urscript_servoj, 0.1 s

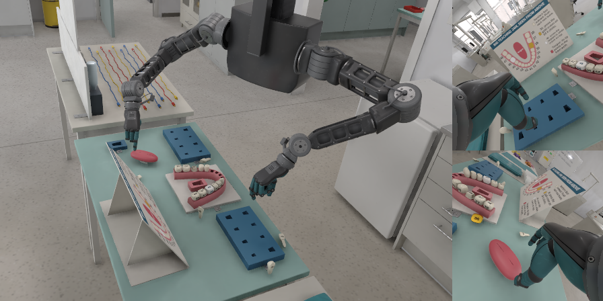R joints -25 55 4 114 70 -49 -32, 394 -357 100, -1 0 -100, 76 65 0, 51, tips 15 2 124, 15 93 125, 7 43 74, -10 40 66. L joints 92 81 -125 129 -138 33 -139, 413 272 172, 0 0 -100, -87 49 0, 28, tips 15 -17 124, 15 -77 125, 6 -43 74, -10 -40 66. Torso joints 469. Base. Camera 1443 750 1082, -71 -44 -55, -58 81 9
servoj([-0.4411, 0.9639, 0.0664, 1.9834, 1.2151, -0.8591, -0.5504]) # right
rq_move(119) # right
set_thumb([0.015, 0.002, 0.124]) # right
set_index([0.015, 0.093, 0.125]) # right
set_middle([0.007, 0.043, 0.074]) # right
set_ring([-0.010, 0.040, 0.066]) # right
servoj([1.6140, 1.4196, -2.1871, 2.2464, -2.4069, 0.5712, -2.4274]) # left
rq_move(180) # left
set_thumb([0.015, -0.017, 0.124]) # left
set_index([0.015, -0.077, 0.125]) # left
set_middle([0.006, -0.043, 0.074]) # left
set_ring([-0.010, -0.040, 0.066]) # left
set_torso([0.469])
set_base([0.000, 0.000, 0.0000])

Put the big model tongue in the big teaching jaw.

servoj([-0.5277, 0.8573, 0.1423, 2.0557, 0.9302, -0.8429, -0.2011]) # right
set_ring([-0.010, 0.040, 0.065]) # right
servoj([1.6118, 1.4179, -2.1875, 2.2448, -2.4120, 0.5701, -2.4235]) # left
set_torso([0.470])
